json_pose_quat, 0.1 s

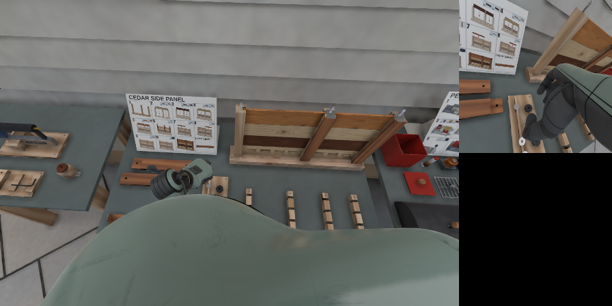R 459 -50 885, 6 6 -100, 44 -90 -2, 32, tips 21 21 132, 21 91 133, 8 52 90, -13 48 80. Base. Head -24 60. Camera 91 -27 1688, 46 -20 -87, -40 -92 0
{"arm": {"position": [0.459, -0.050, 0.885], "rotation": [0.021, -0.973, -0.226, -0.037], "gripper": 0.032, "thumb": [0.021, 0.021, 0.132], "index": [0.021, 0.091, 0.133], "middle": [0.008, 0.052, 0.090], "ring": [-0.013, 0.048, 0.080]}, "base": [0.000, 0.000, 0.000], "head": [-0.414, 1.045]}

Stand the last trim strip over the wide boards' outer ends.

{"arm": {"position": [0.460, 0.001, 0.863], "rotation": [0.025, -0.959, -0.281, -0.026], "thumb": [0.022, 0.020, 0.132], "index": [0.022, 0.091, 0.133], "ring": [-0.013, 0.048, 0.079]}}
